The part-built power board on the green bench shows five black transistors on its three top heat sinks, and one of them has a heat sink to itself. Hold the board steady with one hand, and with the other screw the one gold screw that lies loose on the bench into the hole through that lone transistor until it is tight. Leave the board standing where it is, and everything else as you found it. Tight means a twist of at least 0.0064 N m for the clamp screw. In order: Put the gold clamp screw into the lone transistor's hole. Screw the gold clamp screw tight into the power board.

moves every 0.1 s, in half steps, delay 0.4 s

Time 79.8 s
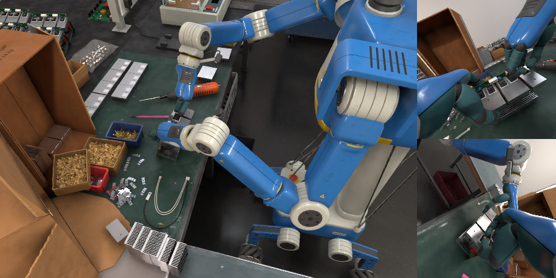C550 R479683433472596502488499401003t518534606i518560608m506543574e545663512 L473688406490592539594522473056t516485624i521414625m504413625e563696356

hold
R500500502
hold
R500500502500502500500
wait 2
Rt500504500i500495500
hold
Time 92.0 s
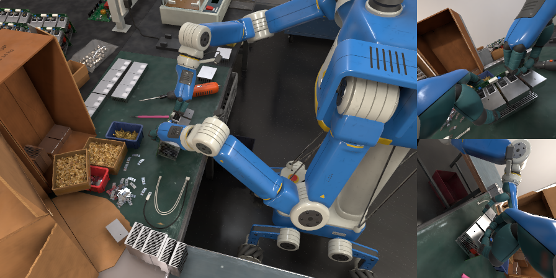C550 R478683433472596502487499401000t518538606i519553608m506544573e545663512 L473688406490592539594522473056t516485624i522414625m504413625e564696356

Rt492500500i507498500
Rt492502500i507497500
Ri504496500
Rt500504500i500496499
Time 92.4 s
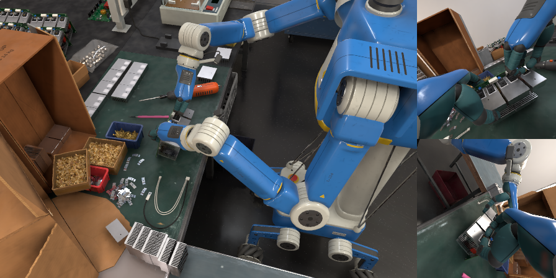C550 R478683433472596502487499401001t519535605i519558608m506544574e545663512 L473688406490592539594522473056t516485624i522414625m504413625e564696356

Rt504506500i497494499
Rt504506499i496494498
Rt504503499i497496499
Ri498498499
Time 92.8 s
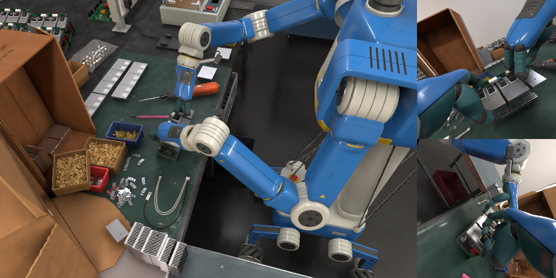C550 R478683433472596502487499401000t510536605i526554608m506544574e545663512 L473688406490592539594522473056t516485624i522414625m504413625e564696356

Ri498498499
Rt504502498
Ri497498498
Rt505502498
